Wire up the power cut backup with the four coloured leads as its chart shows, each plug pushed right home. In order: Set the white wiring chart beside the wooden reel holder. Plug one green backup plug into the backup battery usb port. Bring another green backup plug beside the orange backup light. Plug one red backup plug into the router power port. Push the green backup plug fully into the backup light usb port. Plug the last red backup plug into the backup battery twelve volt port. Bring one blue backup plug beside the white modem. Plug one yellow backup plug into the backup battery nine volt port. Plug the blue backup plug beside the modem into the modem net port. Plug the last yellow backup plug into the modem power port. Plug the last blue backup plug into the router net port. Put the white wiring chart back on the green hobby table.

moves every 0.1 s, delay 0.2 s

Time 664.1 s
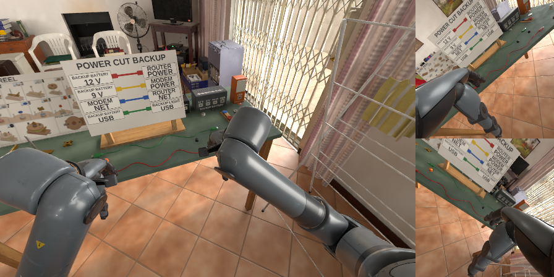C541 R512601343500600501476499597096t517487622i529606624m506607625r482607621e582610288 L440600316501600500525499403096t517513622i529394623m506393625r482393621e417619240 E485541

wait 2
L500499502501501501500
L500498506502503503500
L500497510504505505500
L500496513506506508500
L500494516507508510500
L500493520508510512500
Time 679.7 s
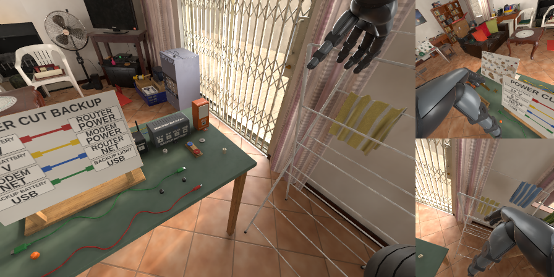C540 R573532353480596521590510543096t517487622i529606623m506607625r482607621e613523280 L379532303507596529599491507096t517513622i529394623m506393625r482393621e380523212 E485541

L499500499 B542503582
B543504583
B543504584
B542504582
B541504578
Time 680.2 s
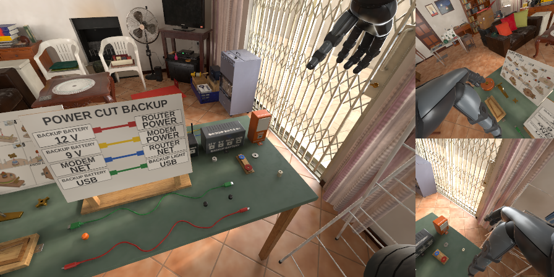C541 R573532353480596521590510542096t517487622i529606623m506607625r482607621e613523280 L379532302507596528599491507096t517513622i529394623m506393625r482393621e380523211 E485541

R499499499 B539503575
B538503571
B535503567
R500500499 B532503561
B528502553
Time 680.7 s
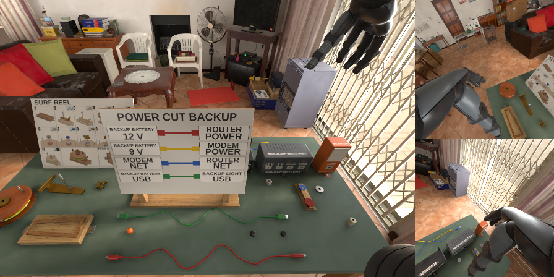C541 R573532353480596521590510542096t517487622i529606623m506607625r482607621e613523279 L379532303507596528599491507096t517513622i529394623m506393625r482393621e380523211 E485541

L500499499 B525502545
R502499498 L501499499 B520502537
L502499499 B516501529
B511501520
R502500498 B506501512
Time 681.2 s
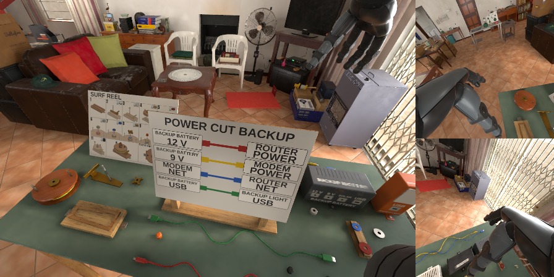C541 R573532353480596521590509542096t517487622i529606623m506607625r482607621e615523276 L379532303507596528599490507096t517513622i529394623m506393625r482393621e381523212 E485541

L502499499
R502499497 L502499499
hold
hold
hold
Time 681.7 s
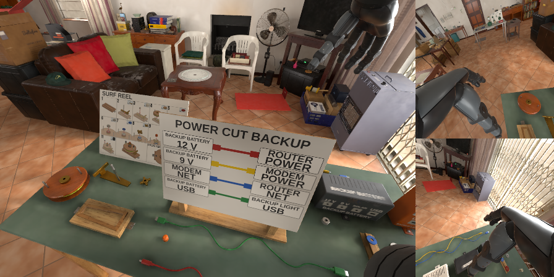C540 R573532353480596521590509542096t517487622i529606623m506607625r482607621e616523274 L379532303507596528599491507096t517513622i529394623m506393625r482393621e380523213 E485541

R499500501
hold
hold
hold
hold
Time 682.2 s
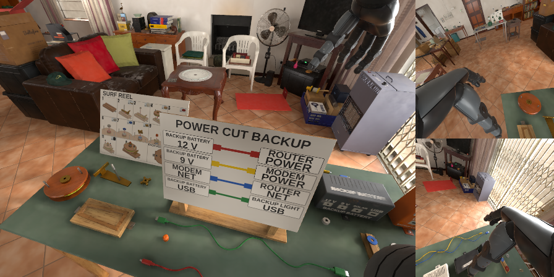C541 R573532353480596521590509542096t517487622i529606623m506607625r482607621e616523274 L379532303507596528599491507096t517513622i529394623m506393625r482393621e381523213 E485541

B500500500 E495503
E475512
E448525
E428534
E429533
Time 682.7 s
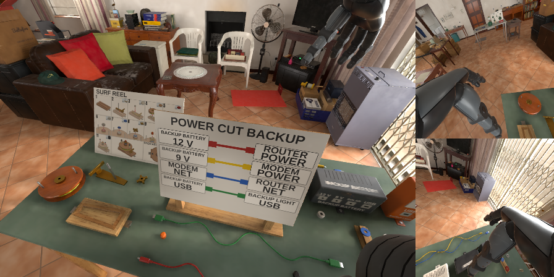C543 R562531359478596519586509550096t517487622i529606623m506607625r482607621e611522284 L373531293505596529598491515096t517513622i529394623m506393625r482393621e382522203 E480543

E451523
hold
hold
hold
hold
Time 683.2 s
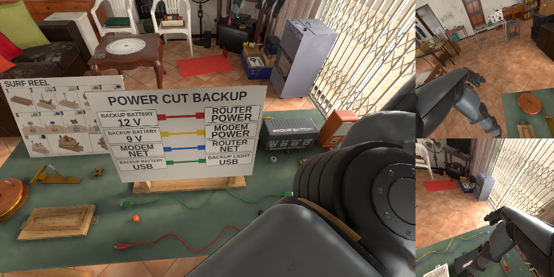C550 R528529371474596513571509570096t517487622i529606623m506607625r482607621e594520311 L362529260497596529591491539096t517513622i529394623m506393625r482393621e393519176 E465550

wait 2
R513506500 L515502511500502500500t500498501i500502501m500503500r500503500
R526513501500501500500 L530504522500505499500t500492502i499508501m500508500r501508500
R537518502500504500500 L537503527499510499500t500489501i499511501m500512500r501512500
R542520502500508500500 L537503527498515498500t500489501i499511500m500512500r501512500
R542521500500512500500 L535504527498518498500t500488500i499512500m500512500r501512500
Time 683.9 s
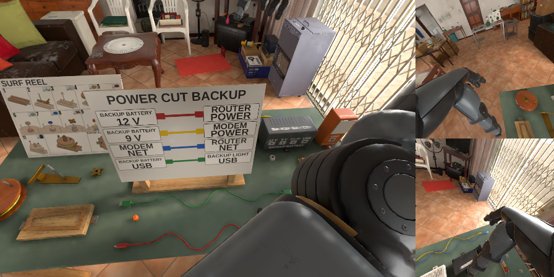C550 R535532372474596514572509569096t517487622i529606623m506607625r482607621e600523305 L370530265500596529593490535092t517508623i528400625m506399625r483399621e392517180 E465550

R539520500500516500500 L533505525498518498500t500488500i499512500m500512500r501512500
R538519500500518500500 L533505525498518498500t500488500i499512500m500512500r501512500
R539520501500518499500 L533504526498518498500t500489500i499511500m500512500r501512500
R541521501500518499500e508508483 L534504527497518498500t500491500i500505500m500505500r500505500e498490519
R541520502500518500500e507508485 L535504527497518498500t500498500i500504500m500505500r500504500
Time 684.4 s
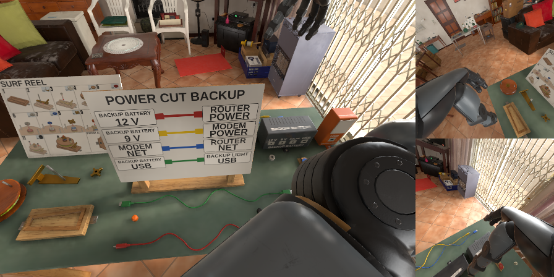C550 R557544372478596520587510548096t517487622i529606623m506607625r482607621e607528293 L389533279511597523599488504054t517489624i527419625m506418625r484419621e390514189 E465550

R540519501500517500500e506506485 L535503526498518498500t500498500
R540520501500518500500e505504486 L534504526498518499500t500498500i500503500m500501500
R539519501500518500500 L534504526498518499500t501486498i499508499m500504499
R536518501500516499500 L534504526497518499500t500498500i500501500m500501500
R522511501500509499500 L534504527497518499500i500498500
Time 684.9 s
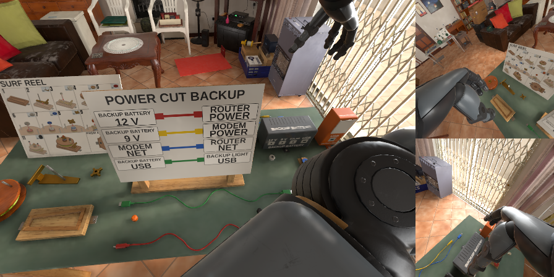C550 R579555373486595526598510517096t517487622i529606623m506607625r482607621e610531285 L409535293519597513595485472041t517482624i526425625m506424625r485424621e389509202 E465550

R507504500 L535505527497518499500
R500500500500501500500 L534505526498518499500m500499500
L533504526498517500500e507494530
L534504526498517500500e510493532
L536504526498518500500
